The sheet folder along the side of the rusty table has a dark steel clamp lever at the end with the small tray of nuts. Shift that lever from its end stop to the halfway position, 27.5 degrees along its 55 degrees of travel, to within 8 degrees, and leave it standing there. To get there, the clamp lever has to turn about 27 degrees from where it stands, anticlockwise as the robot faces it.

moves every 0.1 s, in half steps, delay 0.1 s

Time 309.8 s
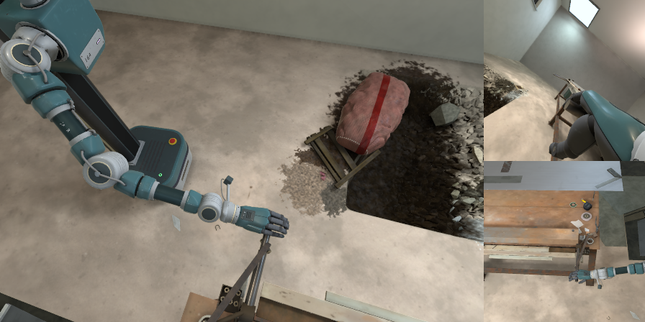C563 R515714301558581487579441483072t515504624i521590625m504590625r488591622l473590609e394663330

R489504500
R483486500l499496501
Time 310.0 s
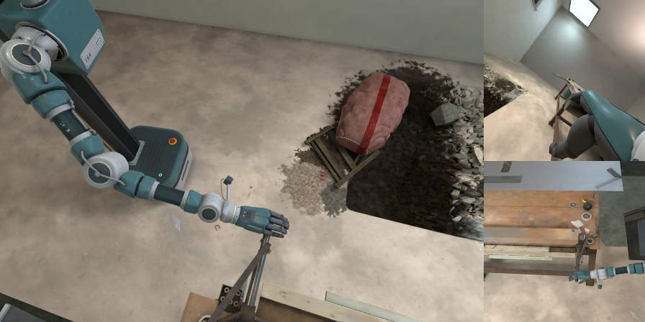C563 R515714301557581488579441483072t515504624i521590625m504590625r488591622l472592608e393662329

R477456502504502499500l499496501e458508477
R469426502
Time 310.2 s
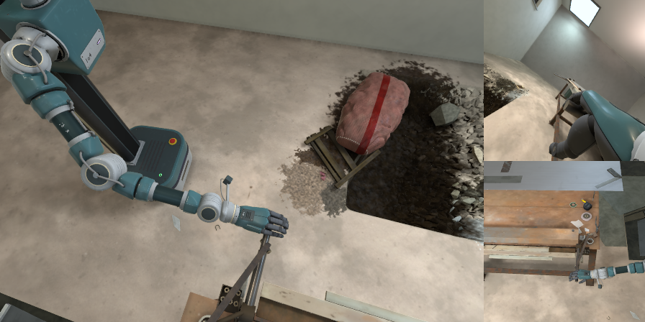C563 R514712301556582488580442482072t515504624i521590625m504590625r488591622l472589609e389663327

R467406508l500502499
R465402508l501504499
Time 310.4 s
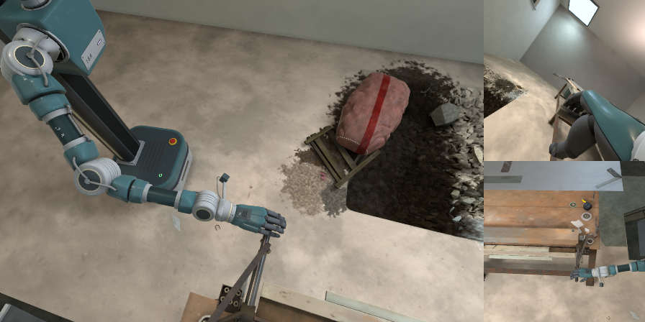C563 R510704301557581488579442481072t515504624i521590625m504590625r488591622l472588609e382663323

R460412512l501504499
R454428514
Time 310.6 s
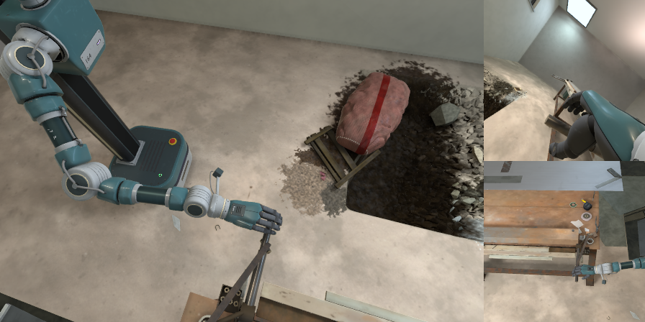C563 R507694302557581488579441481072t515504624i521590625m504590625r488591622l472591608e377661319

R458450513
R467468509
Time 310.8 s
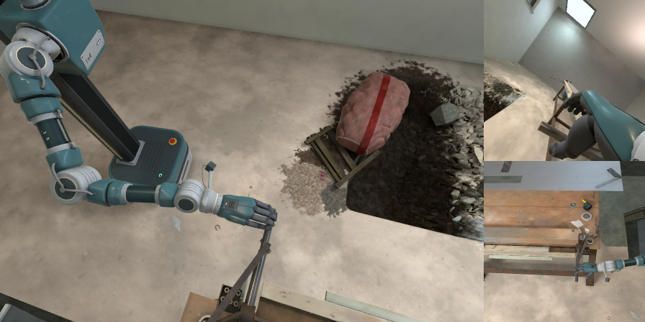C563 R502687303557581488579441481072t515504624i521590625m504590625r488591622l473592608e372660317

R481486507
R491494505
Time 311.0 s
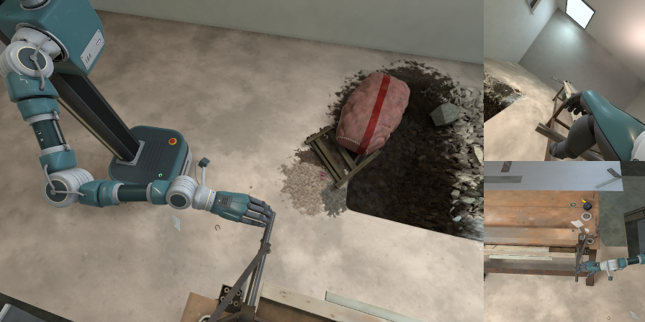C563 R499685304558581488579441481072t515504624i521590625m504590625r488591622l473592608e370660316

R497498503
hold
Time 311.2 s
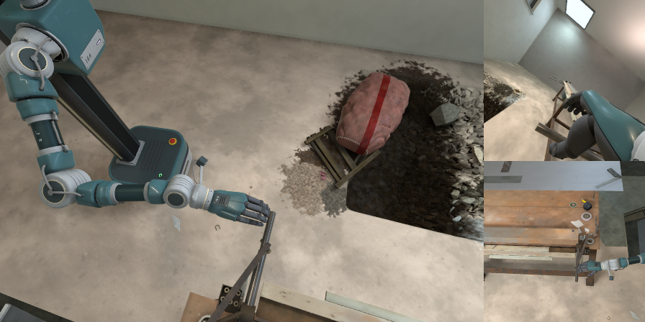C563 R499684304558581489579441481072t515504624i521590625m504590625r488591622l473592608e369660316

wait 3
R498500501
hold
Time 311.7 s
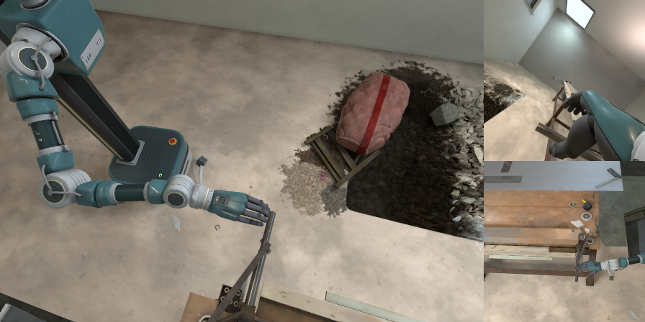C563 R499684304558581489579441481072t515504624i521590625m504590625r488591622l473592608e369660316

R498500501
hold
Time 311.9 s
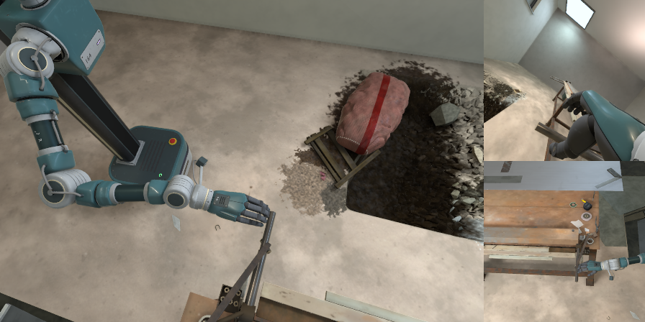C563 R499685304557581489579441481072t515504624i521590625m504590625r488591622l473592608e369660316

hold
hold
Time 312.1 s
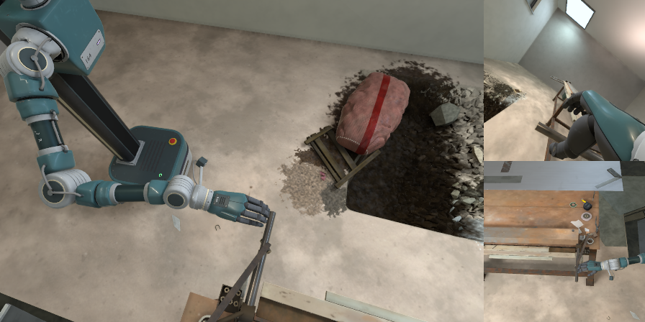C563 R499685304557581489579441481072t515504624i521590625m504590625r488591622l473592608e369660316

hold
hold
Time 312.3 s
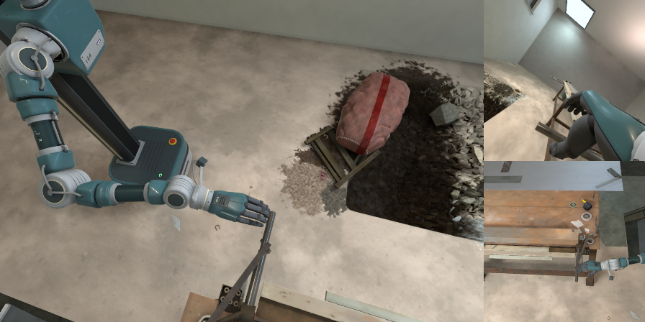C563 R499685304557581489579441481072t515504624i521590625m504590625r488591622l473592608e369660316

hold
hold
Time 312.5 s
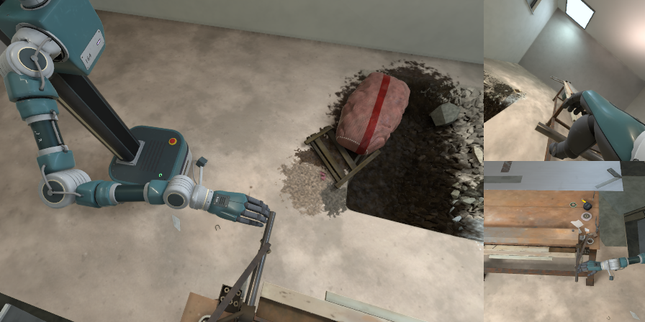C563 R499685304557581489579441481072t515504624i521590625m504590625r488591622l473592608e369660316

done
